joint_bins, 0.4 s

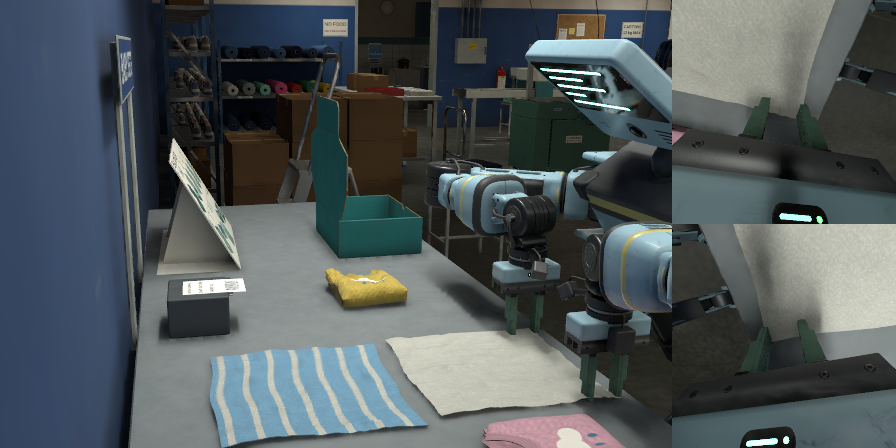R joints 125 38 -90 139 91 -89 12, 329 -123 15, 0 1 -100, 100 0 0, 36. L joints 136 38 -101 140 -87 81 10, 332 132 13, 0 0 -100, -100 1 0, 36. Torso joints 304. Base. Camera 944 1000 515, -22 -94 -24, -97 23 0

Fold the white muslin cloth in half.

126 128 127 128 126 128 128 83 128 128 128 128 128 128 128 83 128 128 128 128
